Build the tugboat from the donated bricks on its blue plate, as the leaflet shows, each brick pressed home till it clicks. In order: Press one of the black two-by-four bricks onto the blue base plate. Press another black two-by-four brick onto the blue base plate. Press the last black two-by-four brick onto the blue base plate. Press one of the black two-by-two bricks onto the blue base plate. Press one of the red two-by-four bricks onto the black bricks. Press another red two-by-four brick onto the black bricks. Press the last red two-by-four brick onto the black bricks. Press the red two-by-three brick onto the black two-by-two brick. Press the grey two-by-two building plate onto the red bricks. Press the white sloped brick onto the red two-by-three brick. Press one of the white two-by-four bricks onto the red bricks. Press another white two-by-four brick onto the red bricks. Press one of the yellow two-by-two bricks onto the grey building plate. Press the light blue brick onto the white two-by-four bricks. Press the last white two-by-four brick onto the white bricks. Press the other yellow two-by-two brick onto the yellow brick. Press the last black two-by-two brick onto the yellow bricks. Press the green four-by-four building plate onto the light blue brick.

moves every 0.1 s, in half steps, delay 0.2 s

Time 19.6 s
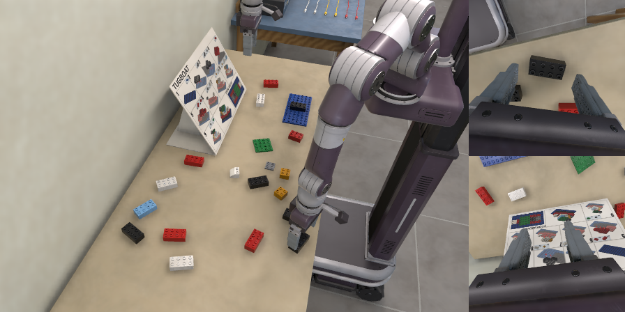C545 R517664547500600500473500404054e573566549 L553727403500600500437500423086e564601415

L503514499
L504530498
L504536501
L503534502
L503522502
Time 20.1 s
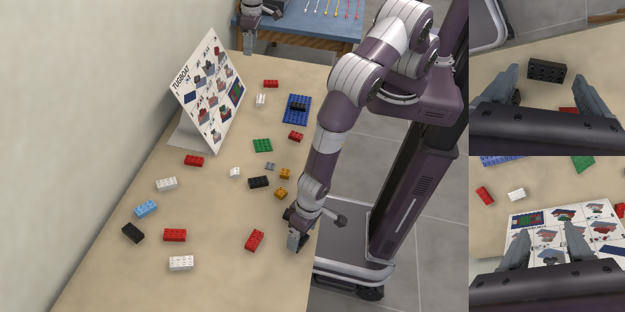C545 R517664547500600500473500404054e573566549 L553731402500600500437500423086e564605414

L502510501500500500466
hold
L503500502
hold
hold
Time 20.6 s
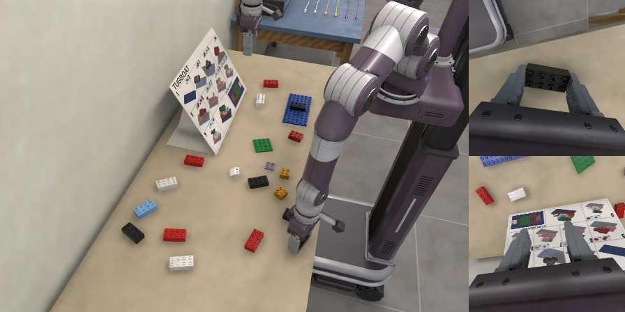C545 R517664547500600500473500404054e573566549 L553736402500600500437500423062e563610413

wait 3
L502482501
L503466502
L503454514499504502500
L505452532502508501500
L508462560502512501500
